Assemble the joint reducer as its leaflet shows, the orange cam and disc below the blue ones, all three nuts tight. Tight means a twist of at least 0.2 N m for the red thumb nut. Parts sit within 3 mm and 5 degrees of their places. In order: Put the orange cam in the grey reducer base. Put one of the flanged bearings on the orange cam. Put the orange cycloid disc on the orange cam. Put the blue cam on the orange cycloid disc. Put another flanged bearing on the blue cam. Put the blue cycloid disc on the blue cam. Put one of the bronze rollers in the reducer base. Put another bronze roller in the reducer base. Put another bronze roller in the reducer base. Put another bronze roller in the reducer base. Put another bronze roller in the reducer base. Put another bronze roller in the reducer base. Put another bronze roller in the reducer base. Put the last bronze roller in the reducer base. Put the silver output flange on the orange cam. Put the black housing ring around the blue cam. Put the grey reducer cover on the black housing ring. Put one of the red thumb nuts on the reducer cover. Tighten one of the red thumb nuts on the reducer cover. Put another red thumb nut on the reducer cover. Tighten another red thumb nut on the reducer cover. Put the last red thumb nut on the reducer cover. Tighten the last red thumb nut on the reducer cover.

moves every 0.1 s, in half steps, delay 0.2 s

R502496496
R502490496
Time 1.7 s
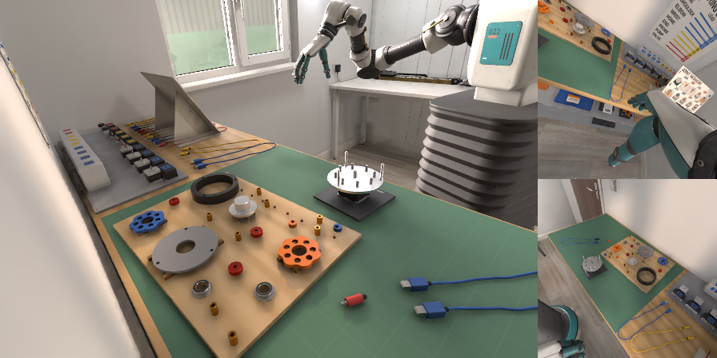C529 R541545515500600500408500462096t515488623i521606624m504606625r487607622l472604602e609546570

R502474496e501482498
R501456498e502470495
R503444499e501462487
R503450497e498468484
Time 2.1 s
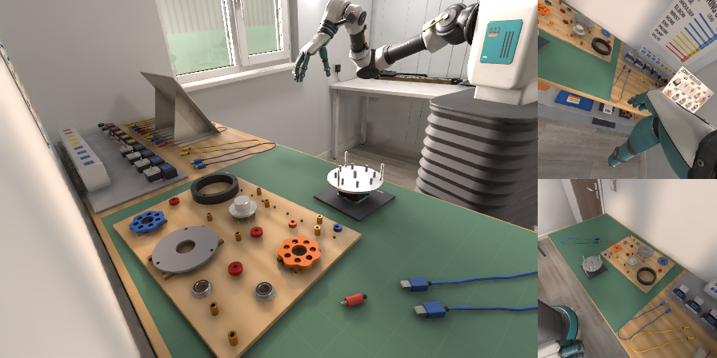C529 R541539516500600500408500462096t515488623i521606624m504606625r487607622l472604602e608543569

R502460496e501472487
R500474496e503480493
R500490496
hold
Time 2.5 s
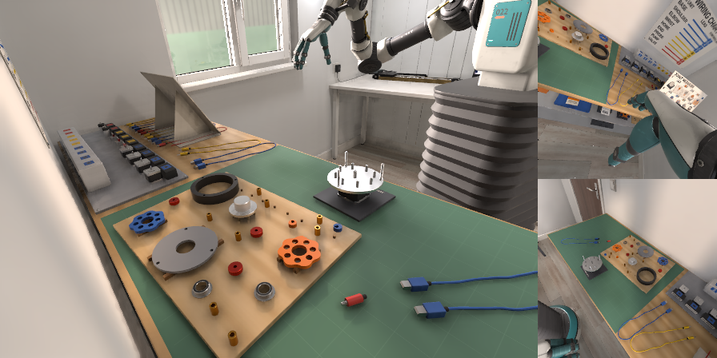C529 R541532515500600500408500462096t515488623i521606624m504606625r487607622l472604602e607538565

hold
hold
hold
hold
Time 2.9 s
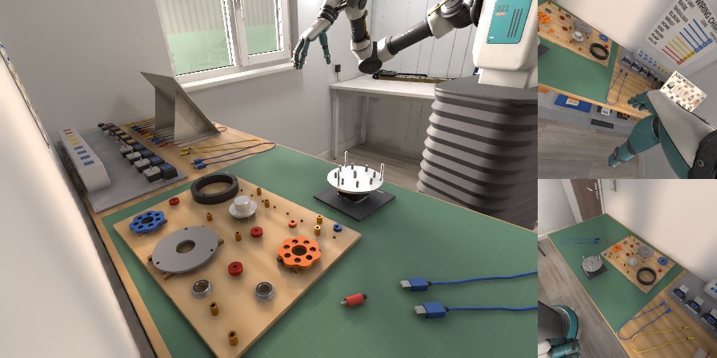C529 R541533515500600500408500462096t515488623i521606624m504606625r487607622l472604602e607538565

Ri499500500m500495500r500499500
Ri497500500m500471496r500482501l500495503
Ri495500500m501446477r501452490l503467506
Ri495500500m502447460r502437461l507440489
Rm502468455r502456449l507442460
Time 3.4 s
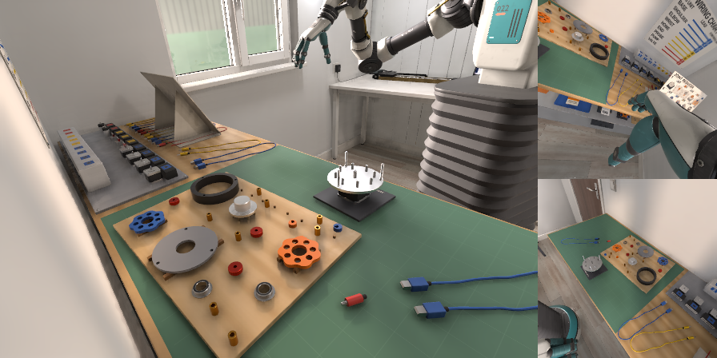C529 R541533515500600500408500462081t515488623i517605624m505563613r488572618l474583609e607538565

Rr501482461l502470454
Rm500499489r501498480l500494469
Rm500500496l501501489
Rr500500495l501500496
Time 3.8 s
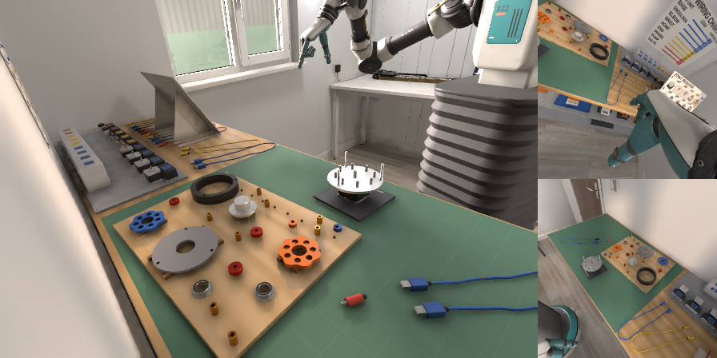C529 R541533515500600500408500462072t515488623i515605624m506544576r490540569l478539562e607538565

R499498497500498500500t500505502i500490502r500500498
R488512497500490500500t500512501i500483498
R476526496500478500500t500511501i500484497
R466536494500470500500t500511499i500487489
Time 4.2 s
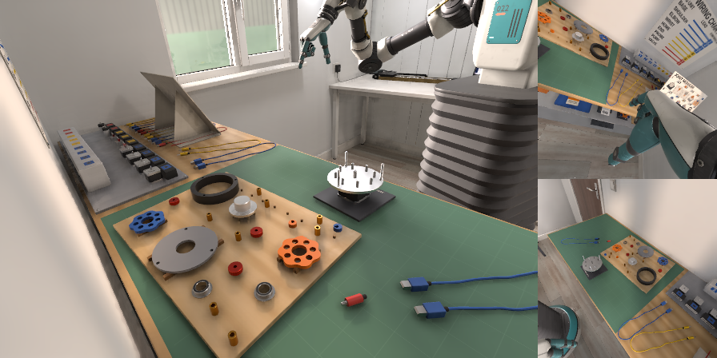C529 R539535515500600500410500457057t515496625i515591624m506544574r490540566l479539560e608539565

R459540493499466502500t500510494i501488485
R458544492499464502500t500512487i501489487
R459544493502464501500t500512484i501490493
R461542494502464501500t501511487i501492498
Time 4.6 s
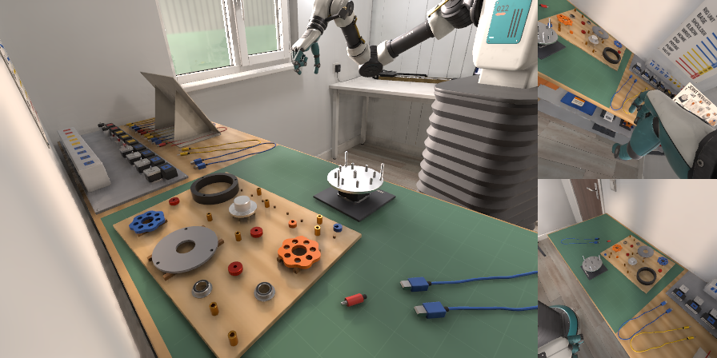C529 R532543514500600500421500439037t516509619i516577609m506544574r490540566l479539560e606543559

R461542494499464502500t501512494i501495500
R460544496499466502500t501507499i500499500
R460544496499466502500t500503499i501494498m500500499r500500499l500500499
R460542496502464501500t500499499i500499500m500499500l500501500
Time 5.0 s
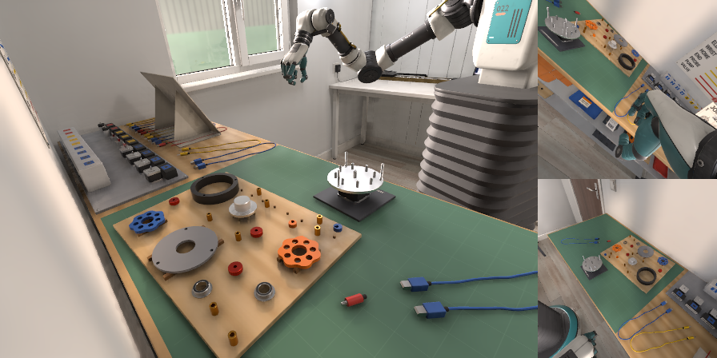C529 R522554513500600500441500419020t517523607i517570608m506544574r490540566l479539560e601546550

R460542496502464501500t500501499
R466538494501468503500t500502499i500498500
R472532494501474503500t501509498i502491497m500500498r500501498l501500498
R486516498501484503500t500502500i500498500m500501500r500501500l500499500
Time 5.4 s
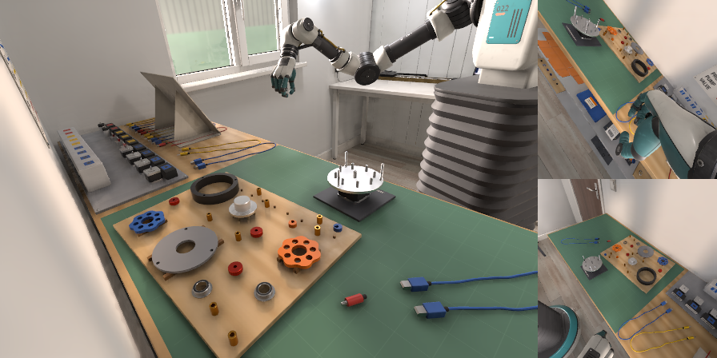C529 R515562513500600500460500408017t517523606i517568607m506543574r490540566l478540560e595545539

R496502498i499504501r500500501
R503496499500498500500m500500502
R503494499500500500500
R503496499
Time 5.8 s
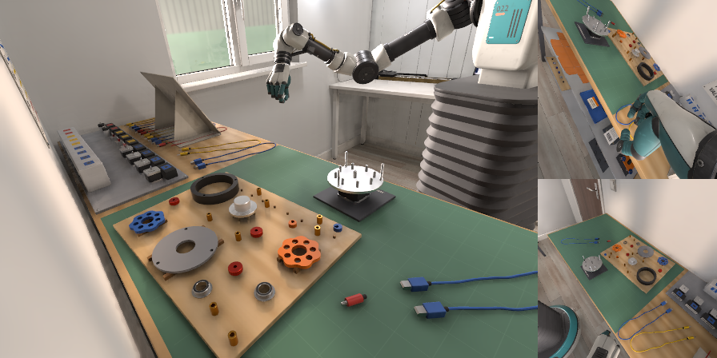C529 R512565512500600500467500406015t517526606i517568607m506544574r490540566l478539559e592543535

R503496499
hold
R505492498
R507492499
hold
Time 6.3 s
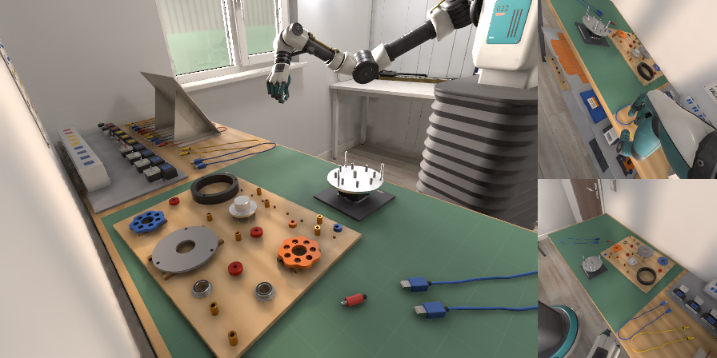C529 R512564512500600500467500406016t517525606i517569608m506543575r490540566l478539560e592543535

hold
hold
B501500502
B504501511
B508503523
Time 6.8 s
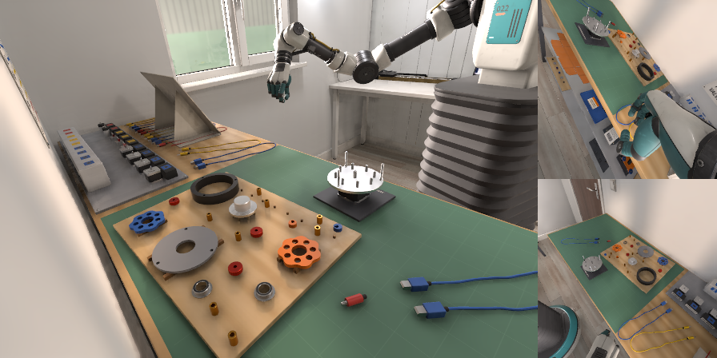C529 R513564512500600500467500406016t517525606i517569608m506543575r490540566l478539560e592543535

B512505535
B516507547
B520509557
B522510564
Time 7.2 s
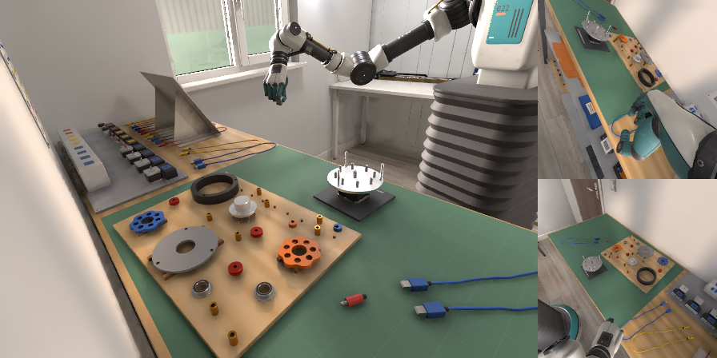C529 R507564495500600500475500403016t517525606i517569608m506543575r490540566l478539560e582543522

B524510570
B525511573
B525511575
B525511575
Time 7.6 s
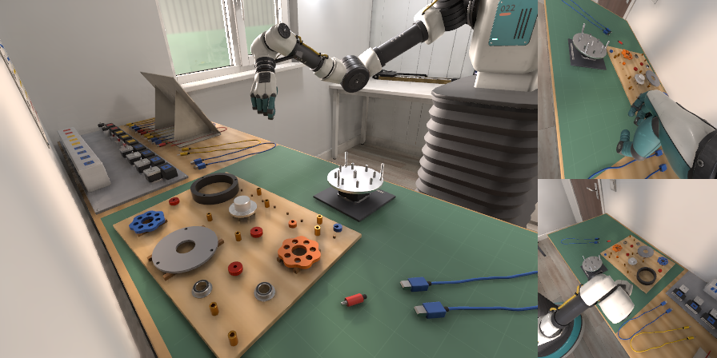C529 R499564451500600500494500400016t517525606i517569608m506543575r490540566l478539560e567543492

B524511571
B523510566
B520509558
B516507547
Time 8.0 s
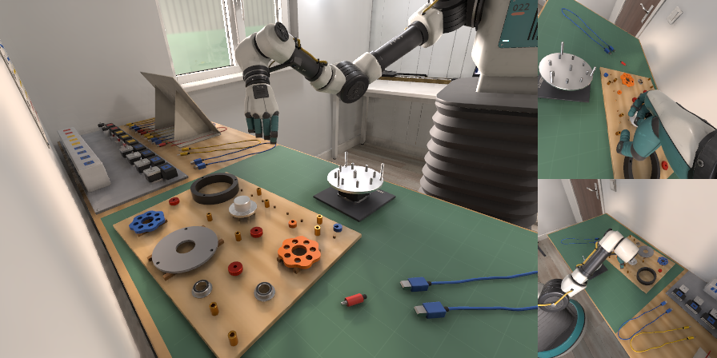C529 R500564402500600500517500401016t517525606i517569608m506543575r490540566l478539560e558543457

B513505538
B509503526
B504501512
hold
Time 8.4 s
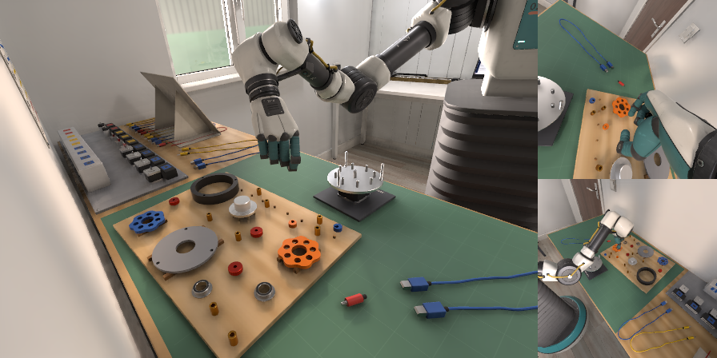C529 R507564371500600500531500405016t517525606i517569608m506543575r490540566l478539560e556543439

hold
hold
hold
hold
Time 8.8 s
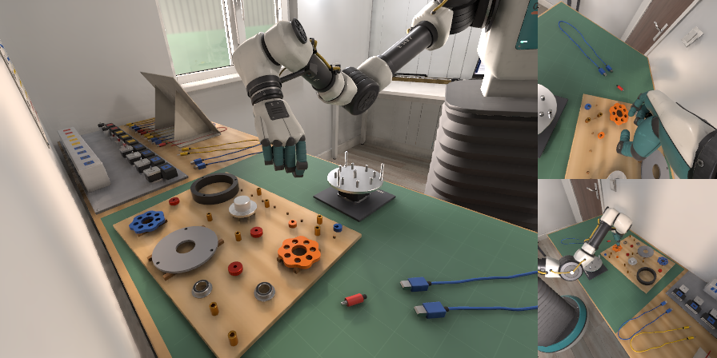C529 R507564371500600500531500405016t517525606i517569608m506543575r490540566l478539560e556543438

hold
hold
hold
R503512505
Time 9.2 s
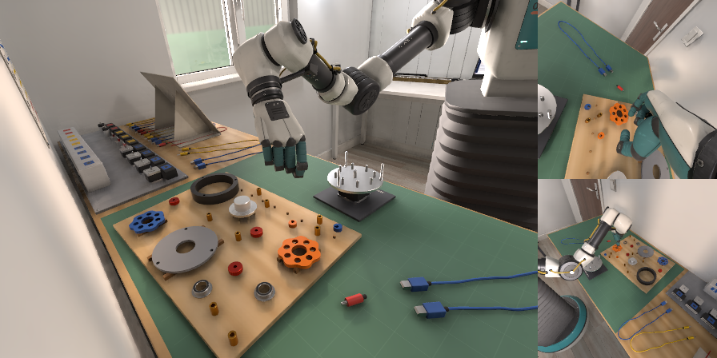C529 R507564370500600500531500405016t517525606i517569608m506543575r490540566l478539560e556543438

R502530508
R501544511500502500500
R499546512
R499542512
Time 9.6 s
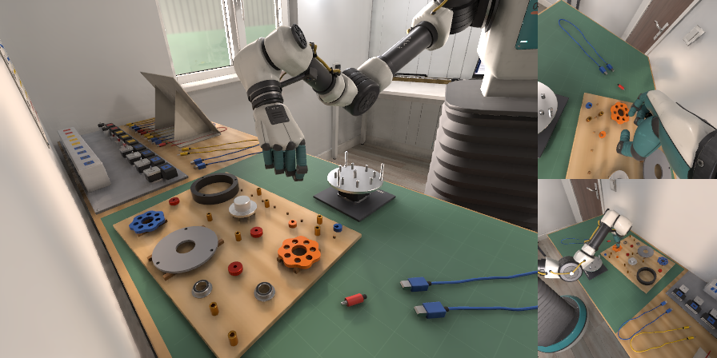C529 R507570372500600500531500405016t517525606i517569608m506543575r490540566l478539560e557545440

R500532509
R503516505
hold
hold
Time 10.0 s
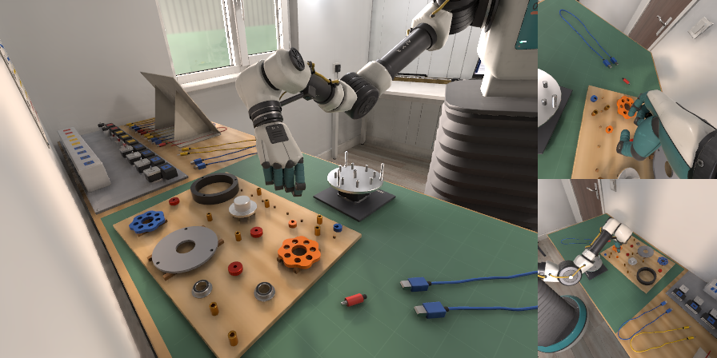C529 R506577373500600500530500405016t517525606i517569608m506543575r490540566l478539560e558548442

hold
hold
hold
R504496498
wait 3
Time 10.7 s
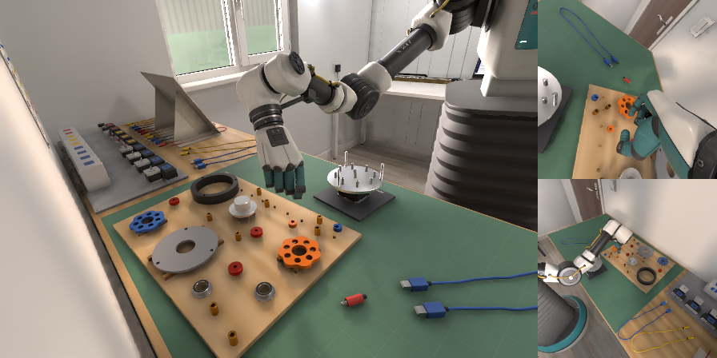C529 R506577373500600500530500405016t517525606i517569608m506543575r490540566l478539560e558548442

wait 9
R503518501500498500500
R503540501500496500500
R504552498500496500500
R504550498500496500500
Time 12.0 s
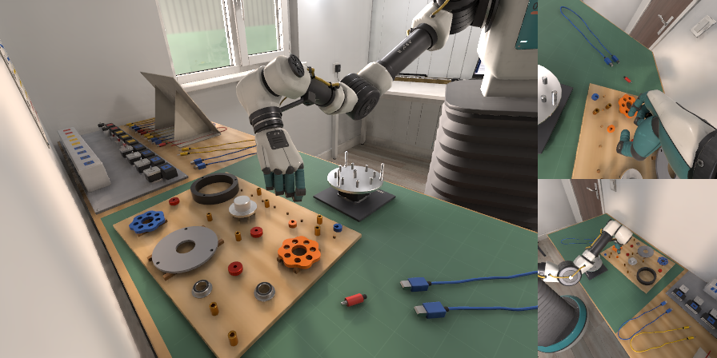C529 R506583373500600500532500405016t517525606i517569608m506543575r490540566l478539560e559548441

R504546498
R503538501
R503532501
R503528501
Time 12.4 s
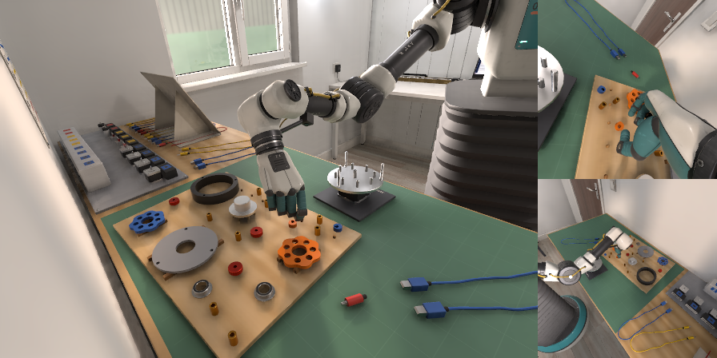C529 R506592372500600500533500406016t517525606i517569608m506543575r490540566l478539560e560550439

R503522501
R503514501
hold
hold
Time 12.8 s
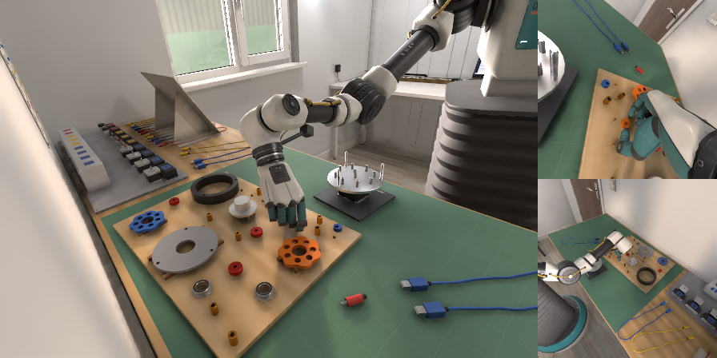C529 R506597372500600500533500406016t517525606i517569608m506543575r490540566l478539560e561551438

hold
R503496501
R503498501
R504500500
hold
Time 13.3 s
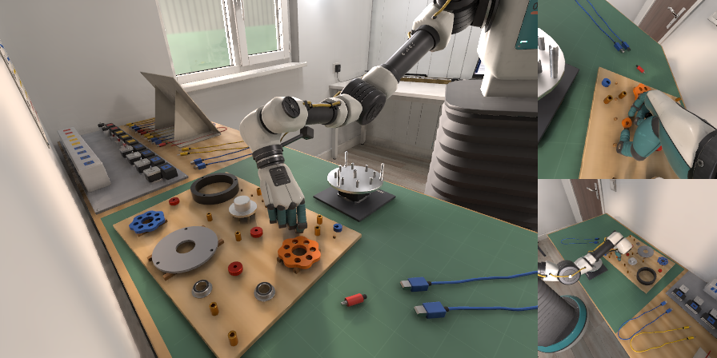C529 R506598372500600500533500406016t517525606i517569608m506543575r490540566l478539560e561551438

R504498503
R503498501
R503500501
hold
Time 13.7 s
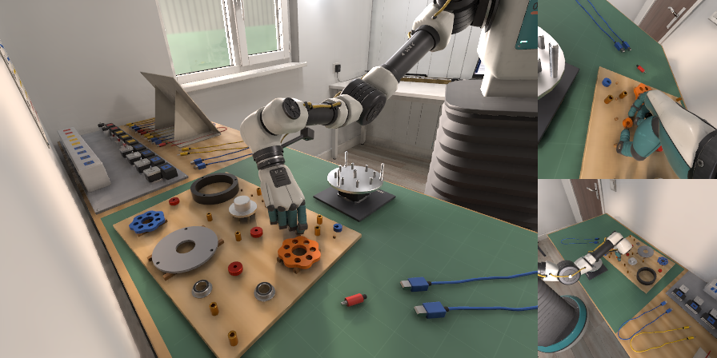C529 R506598372500600500533500406016t517525606i517569608m506543575r490540566l478539560e561551438

R504500503
R503496501
Ri500500501
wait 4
Rt501505500i501495500
hold
hold
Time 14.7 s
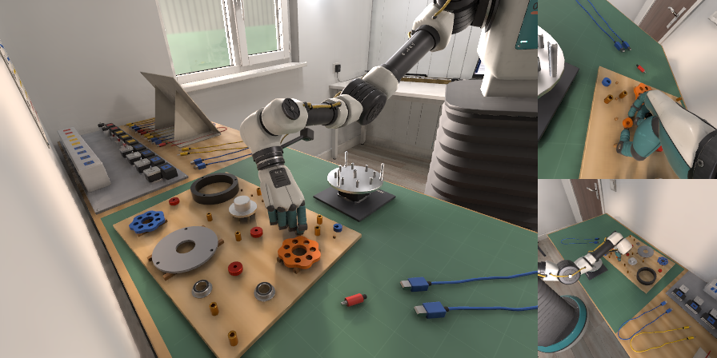C529 R506598372500600500533500406015t517525606i517568608m506543575r490540566l478539560e561551438

R504496503i500495500
Rt500501500i500495500
Rt500502500
Rt500499500i500499500
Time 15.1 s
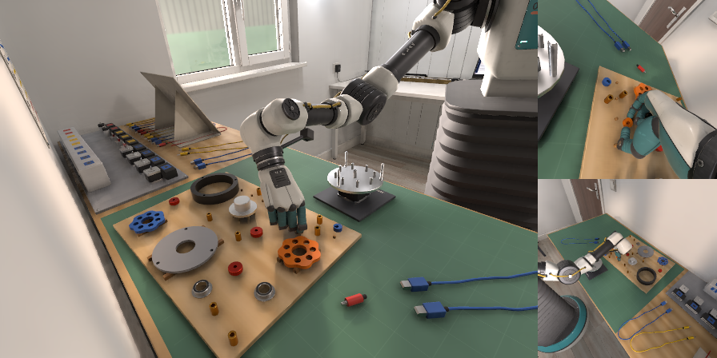C529 R506598372500600500533500406007t518530606i518562608m506543575r490540566l478539560e561551438

Rt500501499i500498499m500500498r500500498l501501499
Rt500502498m500500497r500500497l501501497
Rt501504498i501496498m500500497
Rm500500497r500500497l501500497
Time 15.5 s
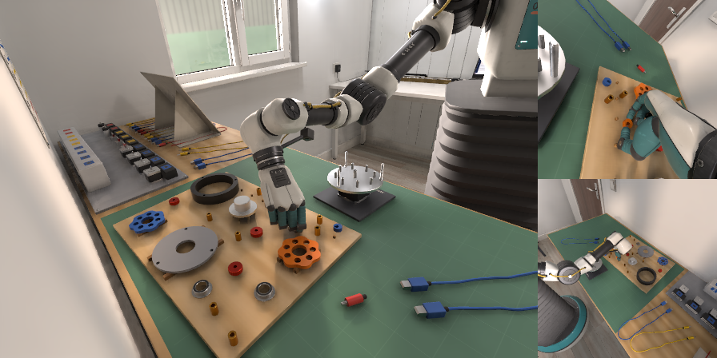C529 R506598372500600500533500406007t517530606i518560608m506543573r490540565l479539559e561551438

Rt500503500m500500497r500500497l500500498
R503486501m500500497l500500498
R503470501m500500497r500500497l500500498
R503452501m500500497l500501498
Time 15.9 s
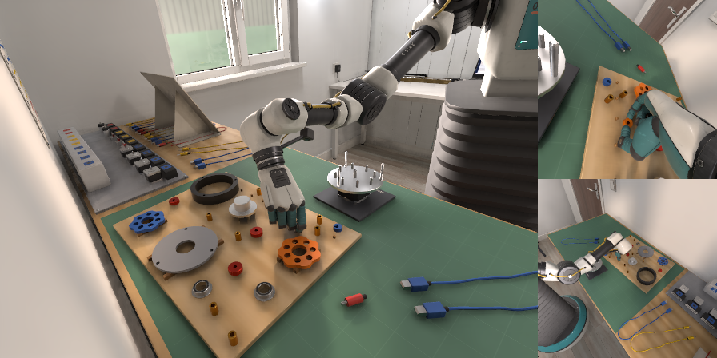C529 R506598372500600500533500406005t518532606i518560607m506543569r490540561l479540555e561551438

R503436501500502500500
R504440500500510500500m500501498r500501499l500501499
R503460501500526500500
R504480503500536500500
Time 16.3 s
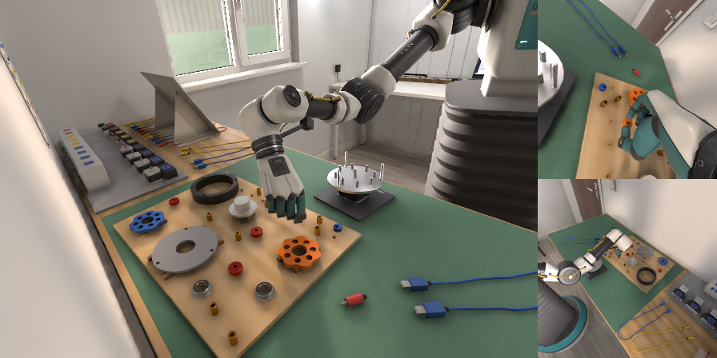C529 R506589372500600500532500405005t518532607i518560608m506543566r490540559l478540553e560550440

R503484501500540500500t500503498m500500499r500501499l500501499
R503486501500540500500
R502486499500540500500
R502486499500538500500
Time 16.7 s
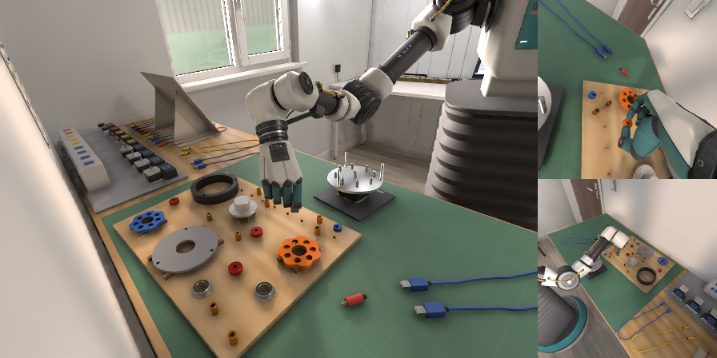C529 R506584372500600500504500400005t518532606i518561608m506544565r490541558l478542552e561554447

R504486498500538500500
R504486500500538500500
R504486500500540500500
R502486499501540502500
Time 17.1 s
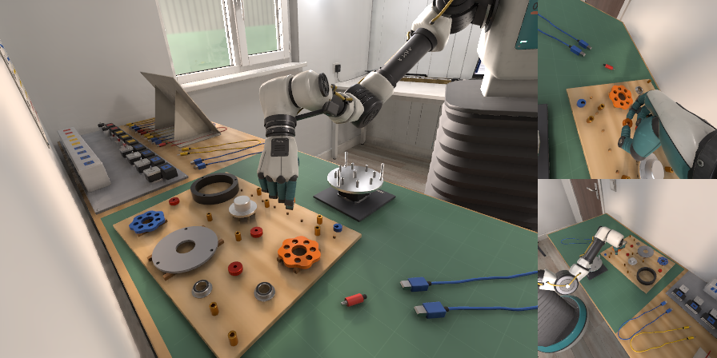C529 R506582372501600500480500402005t518532606i518561608m506544565r490542558l478542552e564558449

R502488499501540502500
R502486499500538500500
R502486499500538500500
R502486499501538502500
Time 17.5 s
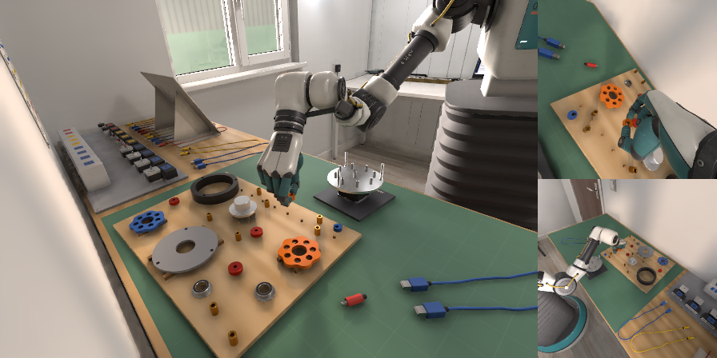C529 R506580372500600500453500412005t518532606i518561608m506544565r490542558l478542552e568561448

R503486496501540502500
R503486496500540500500
R501484497500540500500
R502486499501540502500
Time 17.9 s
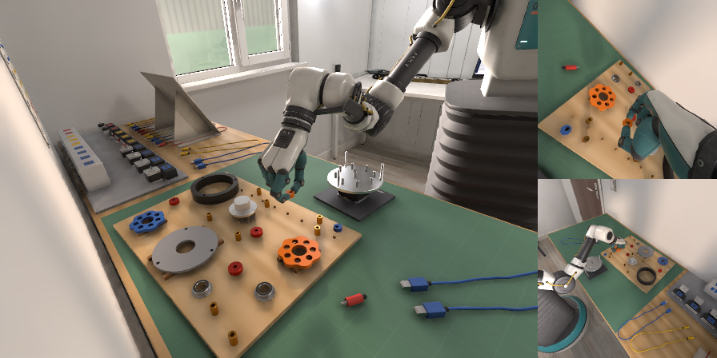C529 R506578371500600500430500428005t518532606i518561608m506544565r490542558l478542552e572563442

R501488497501538502500
R501488497500538500500
R501486497500538500500
R503486496503540501500
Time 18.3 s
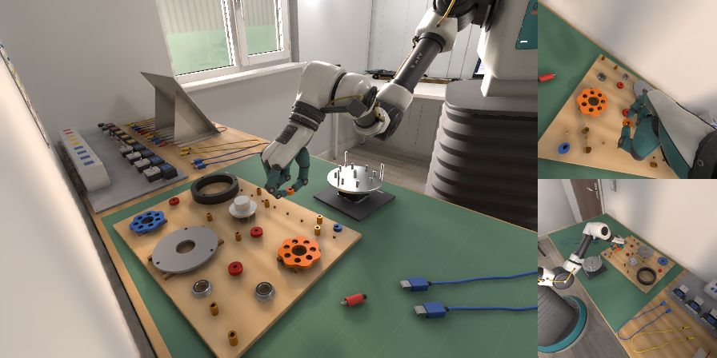C529 R505576371500600499413500450005t518532606i518561608m506544565r490542558l478542552e576564435

R503486496503540501500
R500486496500540500500
R500488496500538500500
R500488496500538500500
